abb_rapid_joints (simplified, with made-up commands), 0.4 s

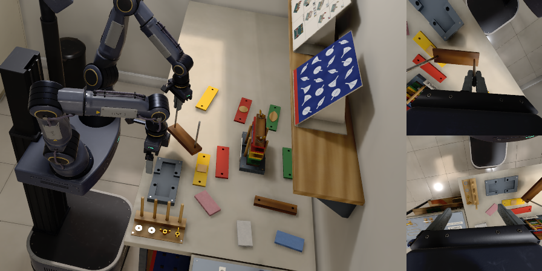R joints -9 6 6 96 -20 84 19, 391 -213 382, 0 0 -100, 0 100 0, 110. L joints -23 17 -23 115 -18 51 63, 387 225 216, 0 0 -100, -77 63 0, 7. Torso joints 568. Base. Camera 588 -1169 1535, -4 69 -72, 97 18 13
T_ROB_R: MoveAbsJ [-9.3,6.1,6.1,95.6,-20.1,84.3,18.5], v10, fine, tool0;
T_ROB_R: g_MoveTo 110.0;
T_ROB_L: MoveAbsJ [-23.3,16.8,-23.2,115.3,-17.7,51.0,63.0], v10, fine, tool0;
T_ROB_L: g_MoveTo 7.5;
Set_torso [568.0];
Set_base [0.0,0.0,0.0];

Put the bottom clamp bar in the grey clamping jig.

T_ROB_L: MoveAbsJ [-29.4,20.0,-22.3,115.1,-15.8,50.1,78.4], v150, fine, tool0;
T_ROB_L: g_MoveTo 0.3;
